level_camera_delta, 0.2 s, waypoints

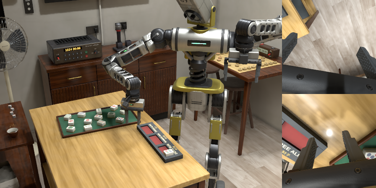R -60 839 1497, -3 100 0, -99 -3 16, 48. L 393 526 1278, 0 100 0, 98 0 -22, 110. Base. Camera 903, -1 42 91, 100 2 0

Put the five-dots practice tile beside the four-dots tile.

R469500542500511499500 L500500500 B500500500
